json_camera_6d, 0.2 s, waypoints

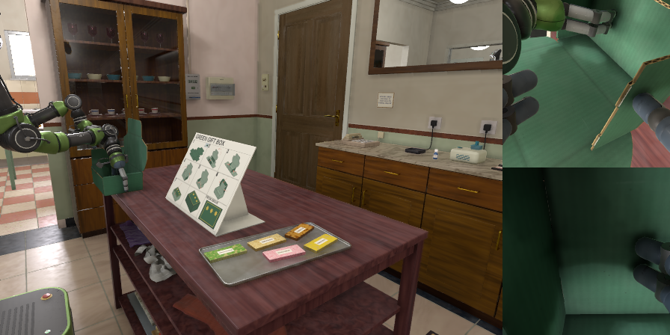R -571 82 1374, 9 96 27, -63 -16 76, 75, tips 0 -46 146, 12 46 147, -12 45 147. L -717 -113 1471, 72 66 -20, -45 67 59, 74, tips 0 46 145, 12 -46 147, -12 -45 146. Base. Camera 431, 1 -97 -24
{"right": {"position": [-0.571, 0.082, 1.374], "rotation": [-0.773, 0.238, -0.588, -0.627, -0.155, 0.763], "gripper": 0.075, "thumb": [0.000, -0.046, 0.146], "index": [0.012, 0.046, 0.147], "middle": [-0.012, 0.045, 0.147]}, "left": {"position": [-0.717, -0.113, 1.471], "rotation": [-0.525, 0.336, -0.782, -0.452, 0.669, 0.591], "gripper": 0.074, "thumb": [0.000, 0.046, 0.145], "index": [0.012, -0.046, 0.147], "middle": [-0.012, -0.045, 0.146]}, "base": [0.000, 0.000, 0.000]}

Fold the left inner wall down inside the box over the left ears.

{"right": {"position": [-0.572, 0.090, 1.375], "rotation": [-0.774, 0.240, -0.586, -0.625, -0.136, 0.769], "gripper": 0.082, "thumb": [0.000, -0.046, 0.146], "index": [0.012, 0.061, 0.147], "middle": [-0.012, 0.045, 0.147]}, "left": {"position": [-0.726, -0.140, 1.480], "rotation": [-0.525, 0.335, -0.782, -0.451, 0.670, 0.590], "gripper": 0.073, "thumb": [0.000, 0.045, 0.145], "index": [0.012, -0.045, 0.147], "middle": [-0.012, -0.045, 0.146]}, "base": [0.000, 0.000, 0.001]}
